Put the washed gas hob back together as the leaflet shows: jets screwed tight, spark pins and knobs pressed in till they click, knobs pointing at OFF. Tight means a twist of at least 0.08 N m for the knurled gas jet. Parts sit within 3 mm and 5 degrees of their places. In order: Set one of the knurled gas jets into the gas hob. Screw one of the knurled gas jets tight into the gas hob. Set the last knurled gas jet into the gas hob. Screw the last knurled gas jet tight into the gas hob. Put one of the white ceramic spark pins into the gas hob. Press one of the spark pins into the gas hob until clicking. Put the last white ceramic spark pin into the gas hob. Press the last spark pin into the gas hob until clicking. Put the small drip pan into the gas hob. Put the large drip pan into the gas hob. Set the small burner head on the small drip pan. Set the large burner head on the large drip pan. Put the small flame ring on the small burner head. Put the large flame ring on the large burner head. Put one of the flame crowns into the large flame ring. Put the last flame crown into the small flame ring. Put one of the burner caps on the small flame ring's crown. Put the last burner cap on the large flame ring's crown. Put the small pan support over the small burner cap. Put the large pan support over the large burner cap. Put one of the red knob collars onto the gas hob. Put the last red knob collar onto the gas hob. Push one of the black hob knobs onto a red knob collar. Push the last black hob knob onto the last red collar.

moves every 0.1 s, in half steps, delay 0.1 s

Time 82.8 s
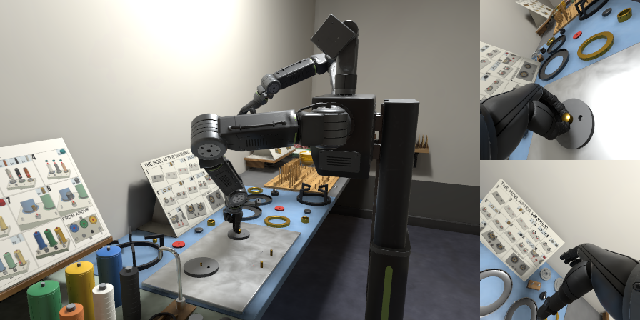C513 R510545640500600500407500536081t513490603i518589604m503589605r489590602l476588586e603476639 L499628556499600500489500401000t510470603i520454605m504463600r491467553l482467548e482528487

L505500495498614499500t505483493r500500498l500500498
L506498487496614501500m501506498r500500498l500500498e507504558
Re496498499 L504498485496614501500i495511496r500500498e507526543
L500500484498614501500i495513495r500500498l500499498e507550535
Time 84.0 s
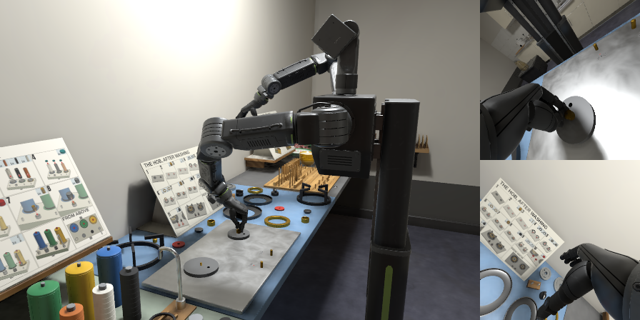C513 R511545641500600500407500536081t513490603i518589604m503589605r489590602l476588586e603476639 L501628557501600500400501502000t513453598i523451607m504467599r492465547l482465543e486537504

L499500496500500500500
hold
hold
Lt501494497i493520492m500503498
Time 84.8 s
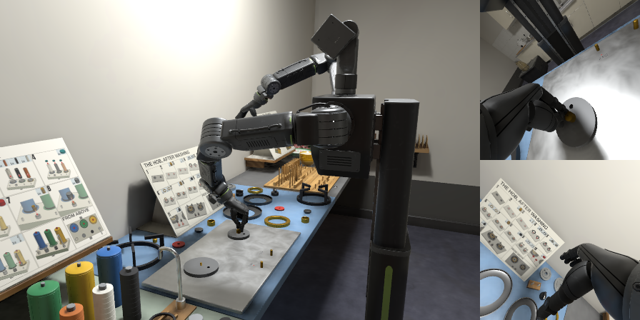C513 R510545641500600500407500536081t513490603i518589604m503589605r489590602l476588586e603476639 L502628557502600500400502501000t513454598i521454607m504468600r492464547l482465543e486537505

hold
L501500498500500500500
hold
Lt502493496
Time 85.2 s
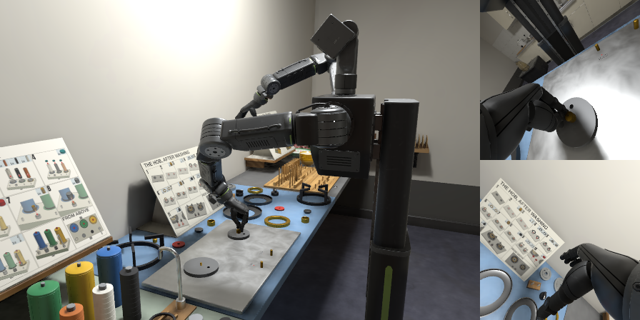C513 R510545641500600500407500536081t513490603i518589604m503589605r489590602l476588586e603476639 L502628557502600500400502501000t513454598i520455606m504468600r492464547l482465543e486538505

L499498498
Lm500503499
L491500494501500502500t502497498i497513494m500500501r500500501l500500501
L480502488501502504500t501509503i499502499m501489504r500500503
L477502485500502506500t499520506i499491500m501480505r500502507l501503505e497510489
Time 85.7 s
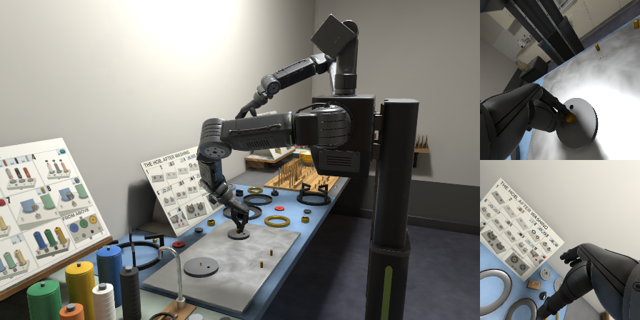C513 R510545641500600500407500536081t513490603i518589604m503589605r489590602l476588586e603476639 L502628557502600500400502501000t514454598i524456606m504467601r492464548l481465543e486538505

Lt498524506i497489499m501477504r500501504l500502504e497512487
L483502487t498530508i497490498m501480505
Lt498537508i498491498m501484505r500500502l500500501
Lt499542509i499496499m501491502l501500501
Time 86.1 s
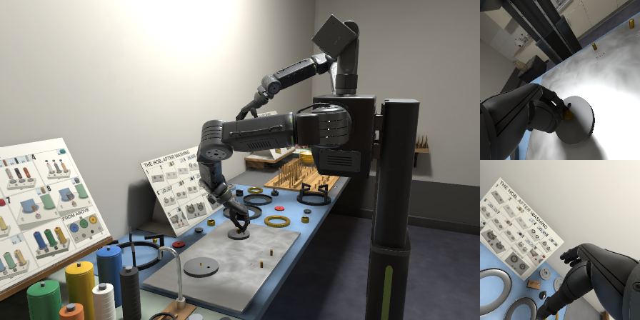C513 R511545641500600500407500536081t513490603i518589604m503589605r489590602l476588586e603476639 L501628557500600500400500502000t513452595i520444605m505451603r492466552l481467547e486539503

Lt500548509i500501500m501492502l501500501
Lt501552508m501492503r500500502l500500501
Lt502553508i500502501l500500502
L492484492t505529502e497500489
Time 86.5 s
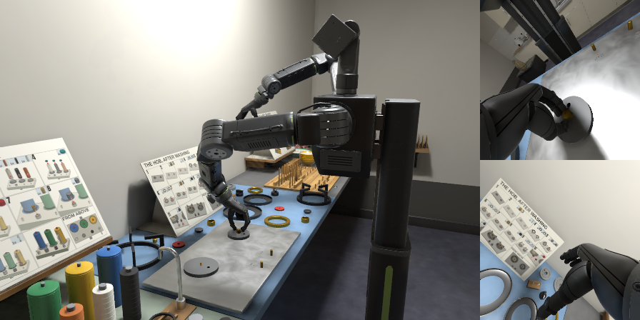C513 R510545641500600500407500536081t513490603i518589604m503589605r489590602l476588586e603476639 L499628556500600500400500502040t513496605i520442605m505444605r492466555l482467549e486539502

L501452498500500500500t500489500e493484479
L503414497t499477501i500504500
L499386489t498479500
L486380467i500501500
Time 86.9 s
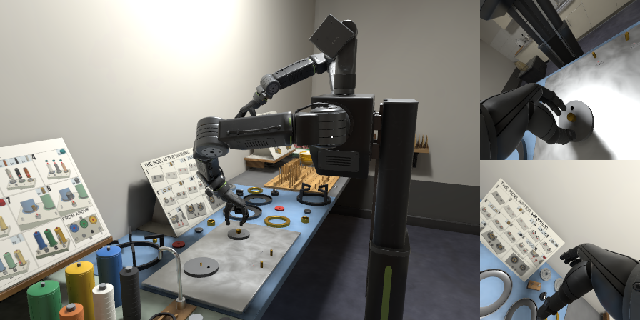C513 R510545641500600500407500536081t513490603i518589604m503589605r489590602l476588586e603476639 L499616555499600500400499502026t513483605i520444606m506443605r492466556l482467550e484532497

L472388443e492418438
L458406418
L450424401
L447438390
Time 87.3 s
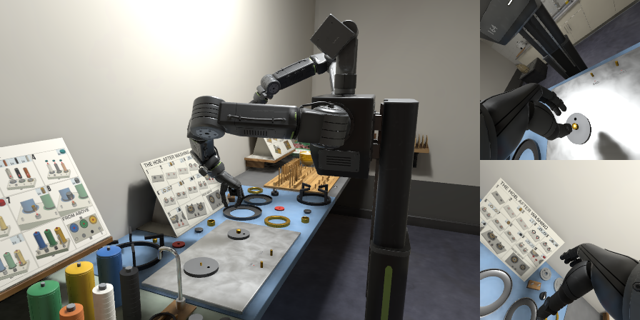C513 R510545641500600500407500536081t513490603i518589604m503589605r489590602l476588586e603476639 L493600545499600501400499502022t512478605i520444606m506443605r492466556l482467550e483521488

L444446385
L442448385
L442450385e522458425
L445452390e526436449
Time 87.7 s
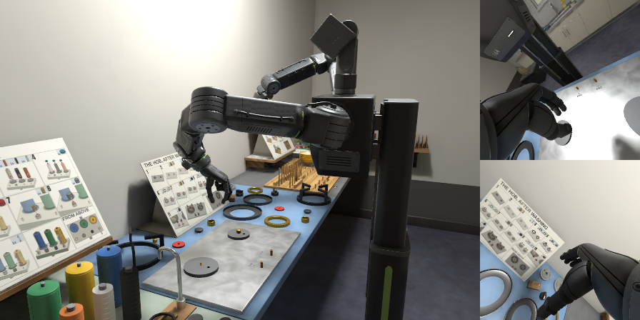C513 R510545641500600500407500536081t513490603i518589604m503589605r489590602l476588586e603476639 L483590526500600501400499502022t512478605i520444606m506443605r492466556l482467550e485515470

L448452395e529414477
L458460416e526422497
L473474447e517448507
hold
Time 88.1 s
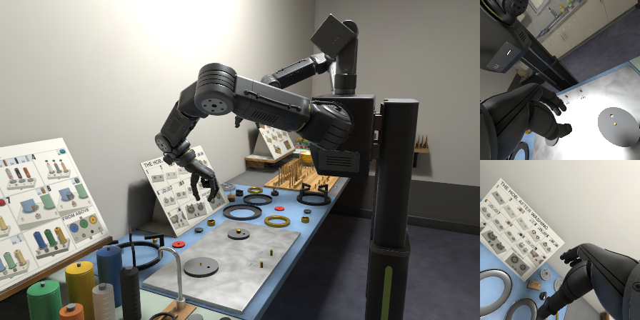C513 R510545641500600500407500536081t513490603i518589604m503589605r489590602l476588586e603476639 L474582508500600501400500502022t512478605i520444606m506443605r492466556l482467550e490500462

L498496491
hold
hold
hold
hold
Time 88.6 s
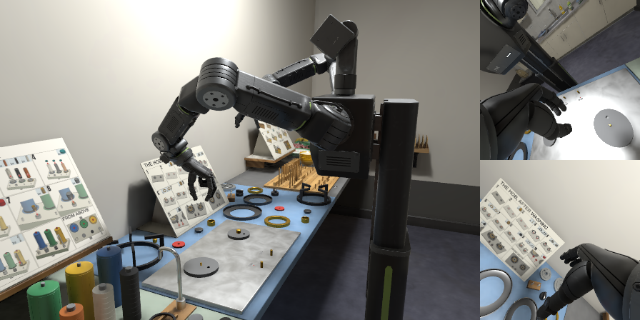C513 R510545641500600500407500536081t513490603i518589604m503589605r489590602l476588586e603476639 L474582507500600500400500502022t512478605i520444606m506443605r492466556l482467550e491499463

L501500504502498501500
L505504520510494501500
L508510546521486499500
L514512578535474499500e493520494
L514510609548460499500e492528492
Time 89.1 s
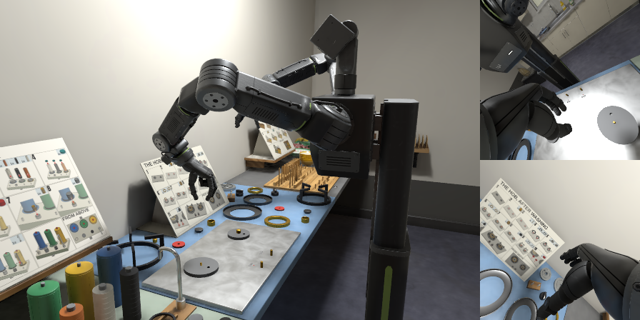C513 R510545641500600500407500536081t513490603i518589604m503589605r489590602l476588586e603476639 L474583513500600507400500497022t512478605i520444606m506443605r492466556l482467550e490501462

L507500635561444498500e493532486
L493486649568428496500e493544479
L474470650569412490500e495550474
L449456635564398484500e496558468
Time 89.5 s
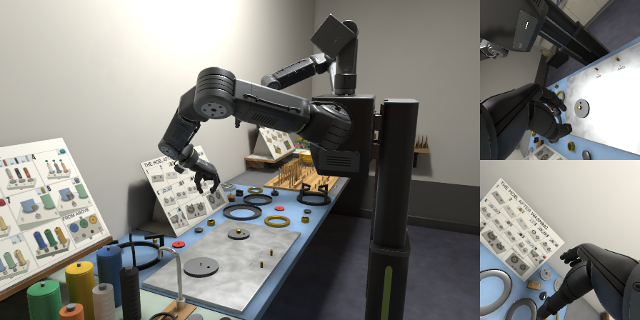C513 R510545641500600500407500536081t513490603i518589604m503589605r489590602l476588586e603476639 L474582538493591540407509464022t512478605i520444606m506443605r492466556l482467550e489507460

L423452608556386478500e499560465
L403458569545376471500e502564463
L393476527530372465500e507562460
L396500484516374457500
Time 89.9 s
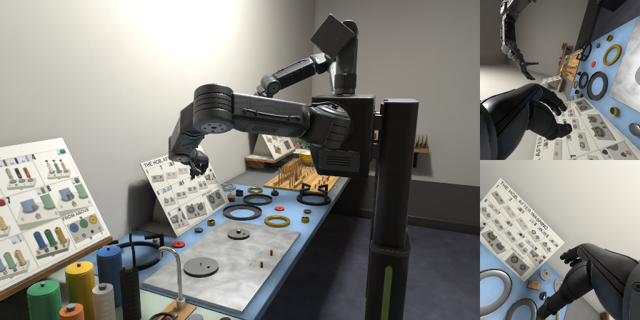C513 R510545641500600500407500536081t513490603i518589604m503589605r489590602l476588586e603476639 L462575556474579555445534424022t512478605i520444606m506443605r492466556l482467550e488514456

L413526447501380449500e513558458
L437548421490390444500e515556459
L467562406481404441500e514548464
L495568403476420442500e517544467
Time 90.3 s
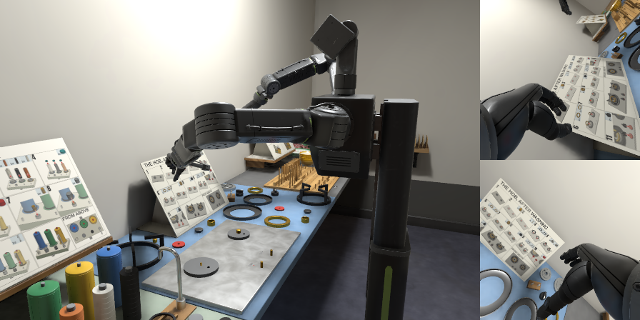C513 R510545641500600500407500536081t513490603i518589604m503589605r489590602l476588586e603476639 L445580548467590530529540413022t512478605i520444606m506443605r492466556l482467550e491526448

L517562407473434445500e516536473
L530552419474448451500e512524480
L534540437477462461500e508514488
L529526454483476472500e507512489
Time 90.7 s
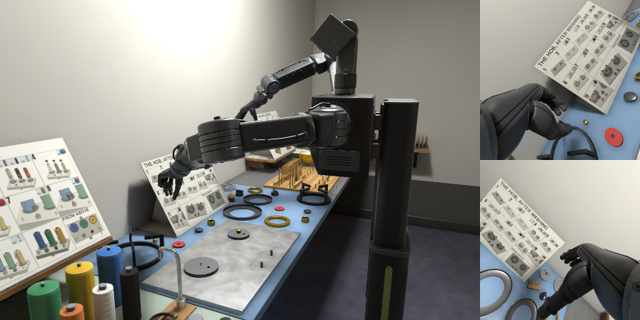C513 R510545641500600500407500536081t513490603i518589604m503589605r489590602l476588586e603476639 L447590533488599509567515427022t512478605i520444606m506444605r492466556l482467550e493530444

L519514474490488485500e503506495
hold
L505502495499498498500
hold
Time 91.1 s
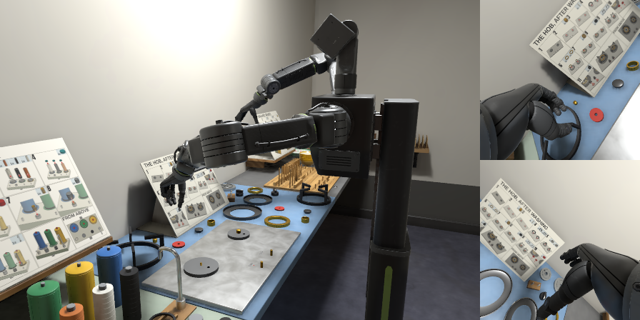C513 R510545641500600500407500536081t513490603i518589604m503589605r489590602l476588586e603476639 L451594527500600500575500434022t512478605i520444606m506443605r492466556l482467550e494531443

hold
hold
L491504510500492500500t500504500i500495500m500496500
L478510519500480500500
L464516532500470500500
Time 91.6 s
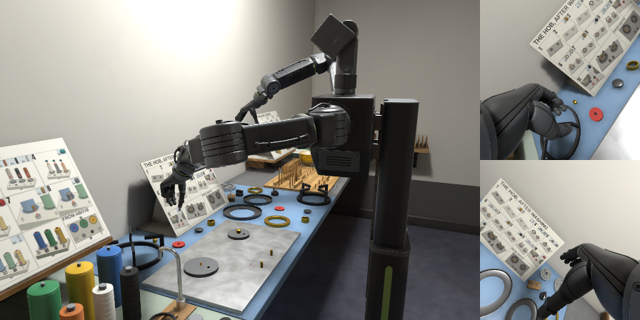C513 R510545640500600500407500536081t513490603i518589604m503589605r489590602l476588586e603476639 L450594528500600500577500436025t512480605i520442606m506442605r492466556l482467550e493532445

L457520538499462502500
L451526543499458502500
L451528543499456502500
L451532543499454502500
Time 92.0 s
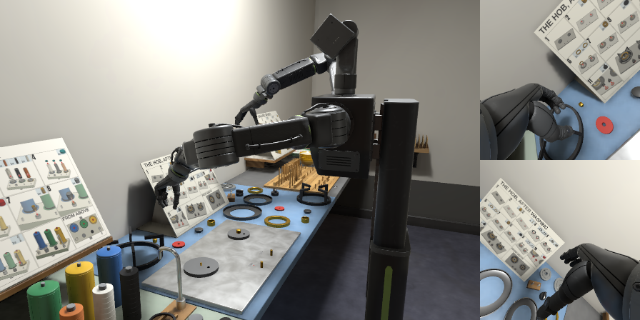C513 R510545641500600500407500536081t513490603i518589604m503589605r489590602l476588586e603476639 L442598535501600500590499456030t512482605i520439606m506440605r492466556l482467550e488536457

L451536543499454502500
L454540541499454502500e481524594
L456546540499458502500
L462560533499464502500
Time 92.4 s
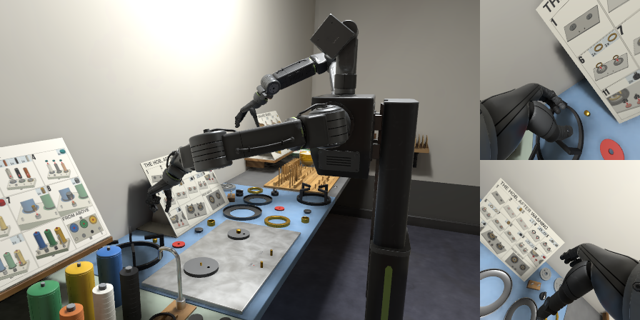C513 R510545641500600500407500536081t513490603i518589604m503589605r489590602l476588586e604476639 L433605542501600500598499482030t512482605i520439606m506440605r492466556l482467550e484540472

L468576527499472502500
L479580517
L490572508
L498546499501498502500
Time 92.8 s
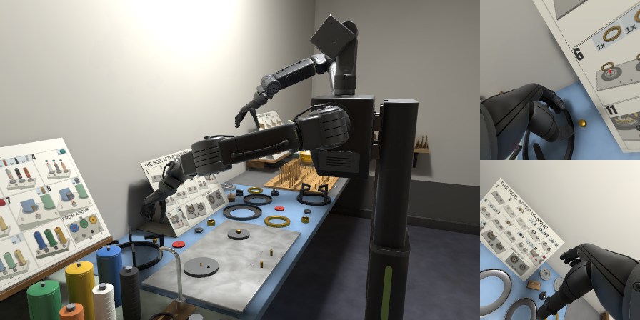C513 R510545641500600500407500536081t513490603i518589604m503589605r489590602l476588586e604476639 L428618547501600499600499498030t512482605i520439606m506440605r492466556l482467550e485549484

L502522499
hold
hold
hold
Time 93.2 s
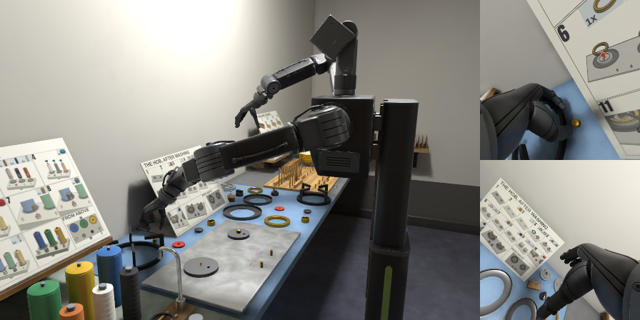C513 R510545641500600500407500536081t513490603i518589604m503589605r489590602l476588586e604476639 L427622548500600500600500498030t512482605i520439606m506440605r492466556l482467550e486550485

hold
hold
L501498496
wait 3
L501500498
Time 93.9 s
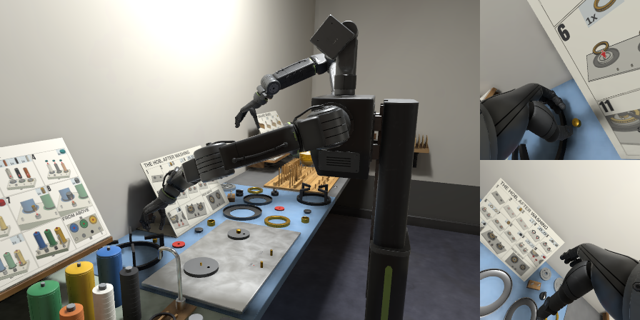C513 R510545641500600500407500536081t513490603i518589604m503589605r489590602l476588586e604476639 L427622547500600500600500498030t512482605i520439606m506440605r492466556l482467550e486550485

hold
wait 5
L502518499
L502538501
L502550501
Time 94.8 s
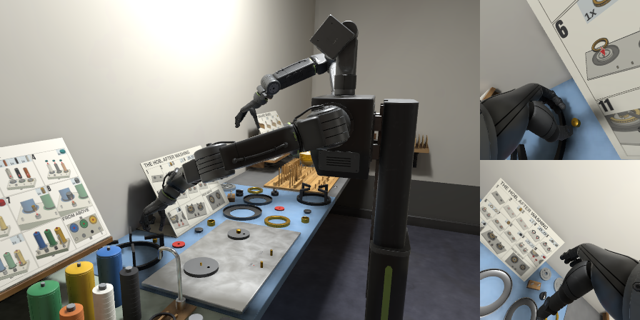C513 R510545641500600500407500536081t513490603i518589604m503589605r489590602l476588586e604476639 L427625547500600500600500498030t512482605i520439606m506440605r492466556l482467550e486552486

L500546500499498502500e511522528
L501536498
L502524499
L503512497500500500500
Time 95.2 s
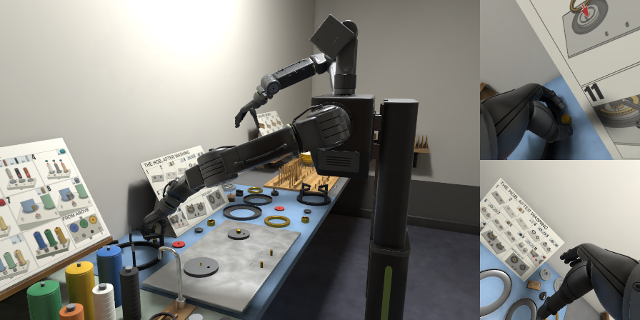C513 R510545641500600500407500536081t513490603i518589604m503589605r489590602l476588586e604476639 L427632548500600500600500499030t512482605i520439606m506440605r492466556l482467550e488555489

hold
hold
hold
Lt500493500i500506500m500505500
hold
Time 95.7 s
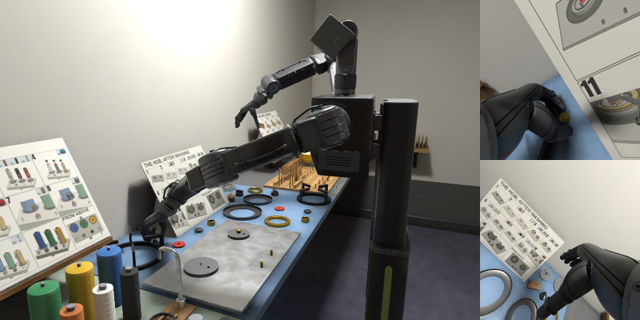C513 R510545641500600500407500536081t513490603i518589604m503589605r489590602l476588586e604476639 L427633547500600500600500499028t512481605i520440606m506440605r492466556l482467550e488556490

Lt500493500i500506500m500505500
Lt500494500i500507500m500506500
Lt500495500i500506500m500506500
Lt500494500i500507500m500506500
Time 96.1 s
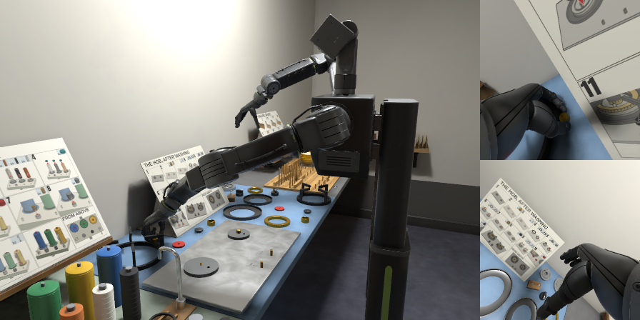C513 R510545641500600500407500536081t513490603i518589604m503589605r489590602l476588586e604476639 L427633547500600500600500499012t512473605i520448606m506448606r492466556l482467550e488556490

Lt500499499i500502499m500506499
L502500499t501496499i500503499m500502499
Lt501491497i499505498m499502498r500500499l500500499
Lt502486496i499507498m499503498r500500497l500500498
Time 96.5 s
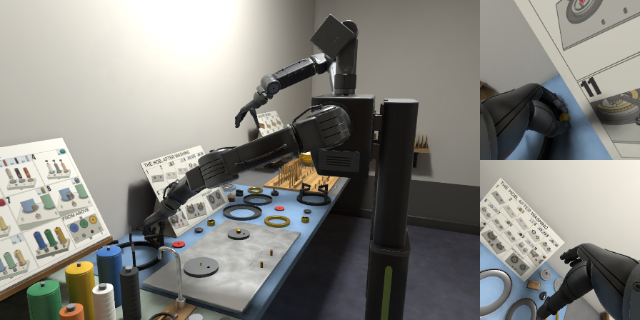C513 R510545641500600500407500536081t513490603i518589604m503589605r489590602l476588586e604476639 L427633548500600500600500499010t512473605i520450606m506451605r492466556l482467550e488556490

Lt501488497i499506499l501500498
Lt501490497i499506498l501500498
L501492498i498506498r500500498l501499498
L501482498r500500498
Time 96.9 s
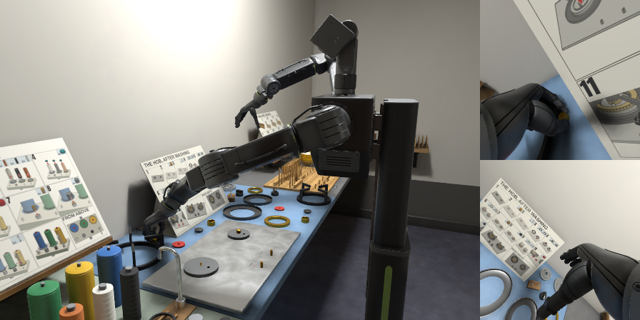C513 R510545641500600500407500536081t513490603i518589604m503589605r489590602l476588586e603476639 L427633548500600500600500499008t512471605i521451606m505450605r492466553l483467547e488556490

L501470498t501490497i498506498r500500498l500500498
L502458499r500500498l500500498
L502458499i499507498r500500498
L502472499t501489497m500505499r500500498l500500498
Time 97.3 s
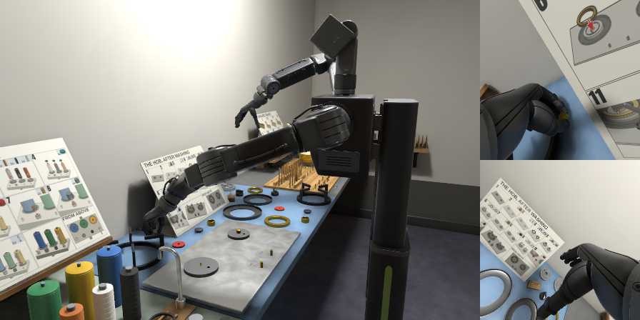C513 R510545641500600500407500536081t513490603i518589604m503589605r489590602l476588586e604476639 L427627548500600500600500499008t512471605i520450606m505450605r492466550l482466545e487553487

Lm500505498r500500498l500499498
Li498507497
Lt501489496r499499499
Lt501488496l500499499
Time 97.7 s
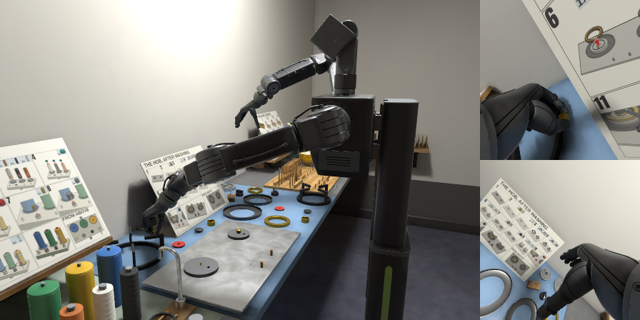C513 R510545641500600500407500536081t513490603i518589604m503589605r489590602l476588586e603476639 L427626548500600500600500499007t512471605i520451606m505451605r492466548l482466543e487552487

L503484497r500499499
L503458497r500499499
L510430486i498508498r500499499e489462466
L527412470t501487496e487448441
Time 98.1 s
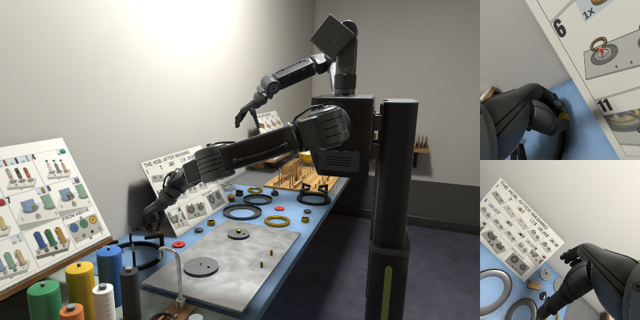C513 R510545641500600500407500536081t513490603i518589604m503589605r489590602l476588586e604476639 L428620547500600500600500499007t512471605i520451606m505451605r492465547l482465542e486549484

L545416448e494450415
L565434429500500500500e502458401
L577456413500500500500
L583474407500500500500
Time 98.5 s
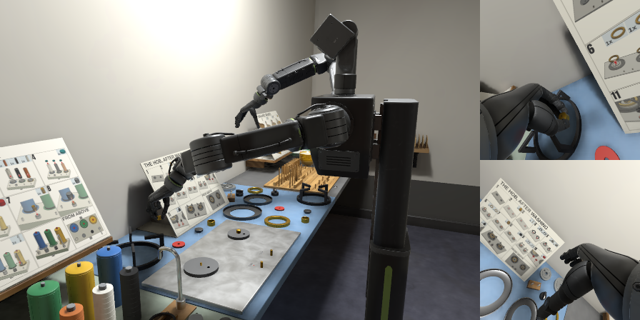C513 R510545641500600500407500536081t513490603i518589604m503589605r489590602l476588586e604476639 L437608536498600500600502499007t512470605i520450606m505451605r492464547l482465542e485541467

L584484405500500500500
L584492405
L586500405500500500500e545488402
L588506406
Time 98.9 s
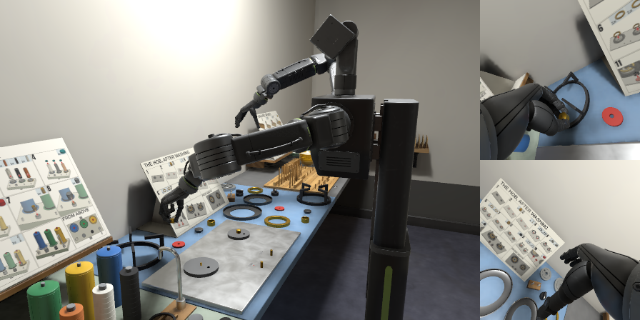C513 R510545641500600500407500536081t513490603i518589604m503589605r489590602l476588586e604476639 L452606520497600500600503499007t512470605i520450606m505451605r492464547l482465542e492540448

L588512406500500500500
L586518405
L580534410
L571556420500500500500
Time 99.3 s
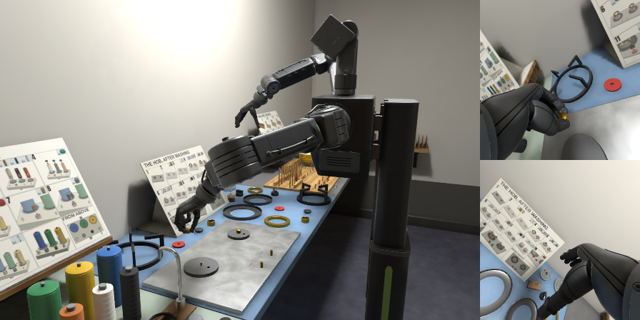C513 R510545641500600500407500536081t513490603i518589604m503589605r489590602l476588586e603476639 L466609503497600501600503499007t512470605i520450606m505451605r492464547l482465542e503539432

L556570440
L532572465t500488496i499509497
L514556487e496514507
L505532497
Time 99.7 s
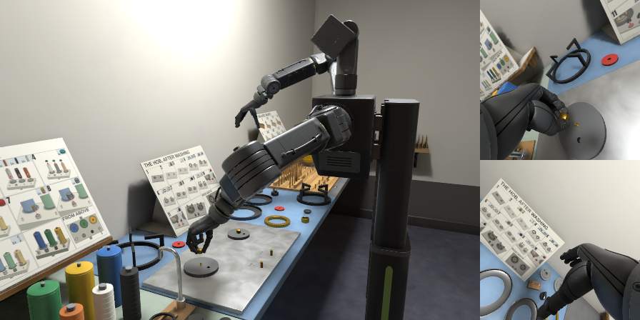C513 R510545640500600500407500536081t513490603i518589604m503589605r489590602l476588586e603476639 L473621495496600501600504499007t512470605i521451606m505450605r492464547l482465542e508542428

hold
hold
hold
hold
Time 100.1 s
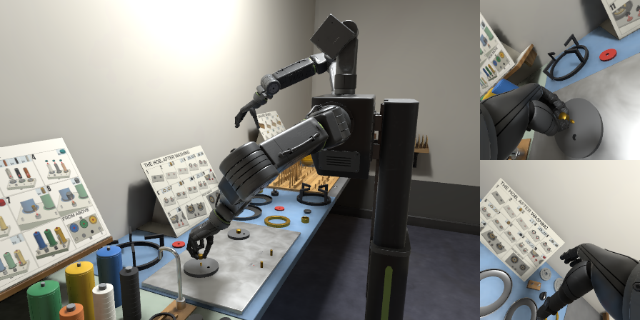C513 R510545641500600500407500536081t513490603i518589604m503589605r489590602l476588586e603476639 L474622495497600501600503499007t511470605i521451606m505450605r492464547l482465542e507542429

hold
hold
L499498502
hold
hold
